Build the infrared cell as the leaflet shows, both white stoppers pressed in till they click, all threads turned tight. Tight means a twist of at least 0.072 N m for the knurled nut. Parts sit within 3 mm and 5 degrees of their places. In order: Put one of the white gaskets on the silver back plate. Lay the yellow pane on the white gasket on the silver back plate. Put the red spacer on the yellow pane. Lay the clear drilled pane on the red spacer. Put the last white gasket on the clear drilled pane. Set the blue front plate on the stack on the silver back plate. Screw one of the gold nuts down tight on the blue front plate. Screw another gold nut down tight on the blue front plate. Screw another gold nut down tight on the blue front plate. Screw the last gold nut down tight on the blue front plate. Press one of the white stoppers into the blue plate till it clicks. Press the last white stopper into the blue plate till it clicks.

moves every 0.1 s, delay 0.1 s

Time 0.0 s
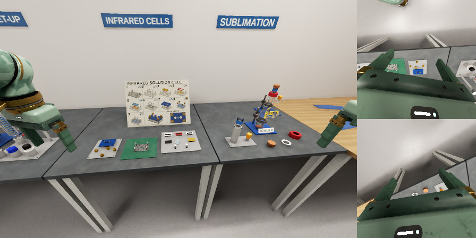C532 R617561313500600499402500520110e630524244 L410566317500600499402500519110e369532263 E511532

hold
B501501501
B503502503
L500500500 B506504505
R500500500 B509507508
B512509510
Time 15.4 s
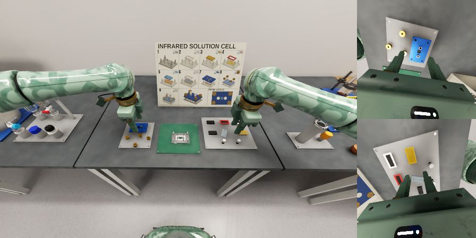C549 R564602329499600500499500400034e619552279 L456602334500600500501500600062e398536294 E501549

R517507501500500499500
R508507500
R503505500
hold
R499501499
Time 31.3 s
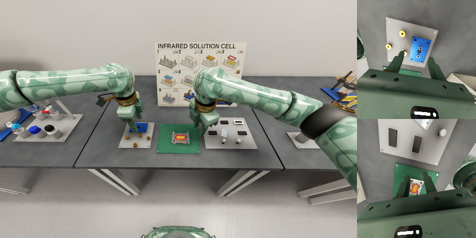C549 R528600326500600500557500418034e596558295 L456602334500600500501500600062e398536294 E501549

R553505506500462499500e531515476
R543508505500470499500
R530512503500479499500
R516512502500488499500
R507510500500495499500
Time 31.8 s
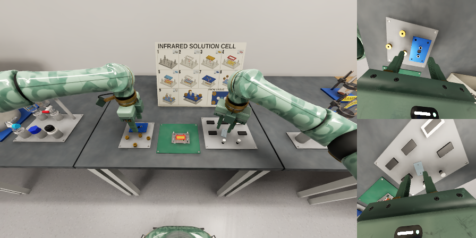C549 R550605329499600500592500460034e607565285 L456602334500600500501500600062e398536294 E501549

R502506499
R500503500
hold
hold
hold
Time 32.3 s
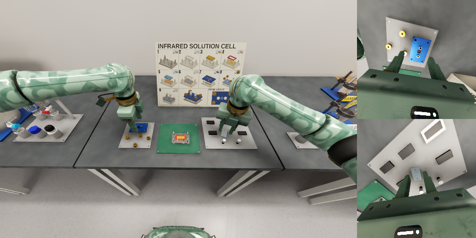C549 R551608330500600500593500462034e607566285 L456602334500600500501500600062e398536294 E501549

hold
hold
R500499499500499500500
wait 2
R500503499500500500496
R500507499500499500500
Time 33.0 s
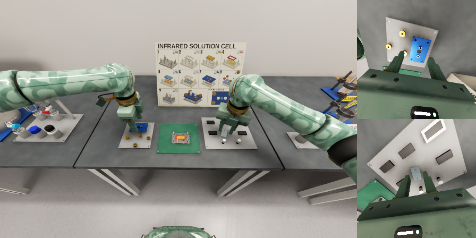C549 R551608329500600500593500463029e607566285 L456602334500600500501500600062e398536294 E501549

R500508499
R500506499
R500504499
R500502500
hold
